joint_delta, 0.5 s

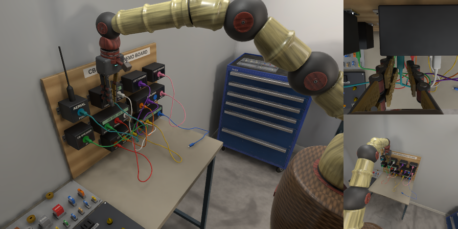R joints -20 56 -10 55 -2 70 13, 820 285 340, 15 2 -99, 14 -99 0, 22. Torso joints 329. Camera 138 736 743, 55 -66 -52, -77 -64 1

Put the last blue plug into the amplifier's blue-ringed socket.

R513351538697503411474501
